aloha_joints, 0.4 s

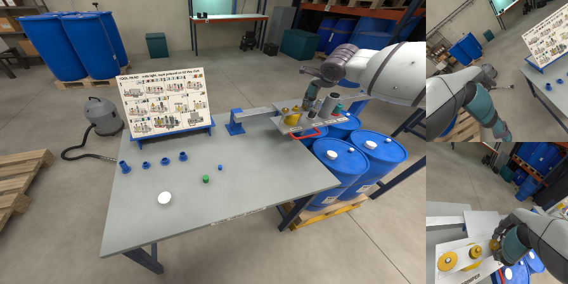R joints 130 76 -107 96 58 -69 70, 752 -614 253, 0 0 -100, 74 -67 0, 16, tips 14 38 152, 34 80 155, 8 69 151. L joints 60 79 -3 109 76 -86 20, 635 543 434, 1 0 -100, -100 -1 -1, 119, tips 21 14 152, 30 -130 154, 6 -130 154. Torso joints 430. Base. Head -14 44. Camera 218 -21 647, 70 -17 -69, -24 -97 0
[1.046, 1.372, -0.053, 1.909, 1.333, -1.500, 0.350, 1.00, 0.021, 0.014, 0.152, 0.030, -0.130, 0.154, 0.006, -0.130, 0.154, 2.269, 1.318, -1.862, 1.671, 1.011, -1.206, 1.217, 0.14, 0.014, 0.038, 0.152, 0.034, 0.080, 0.155, 0.008, 0.069, 0.151, 0.430, 0.000, 0.000, 0.000, -0.246, 0.766]

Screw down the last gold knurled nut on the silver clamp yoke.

[1.045, 1.372, -0.053, 1.910, 1.333, -1.500, 0.350, 1.00, 0.021, 0.013, 0.152, 0.030, -0.130, 0.154, 0.006, -0.130, 0.154, 2.269, 1.313, -1.862, 1.671, 1.014, -1.205, 1.218, 0.33, 0.021, 0.026, 0.152, 0.034, 0.090, 0.155, 0.009, 0.088, 0.153, 0.430, 0.000, 0.000, 0.001, -0.246, 0.766]
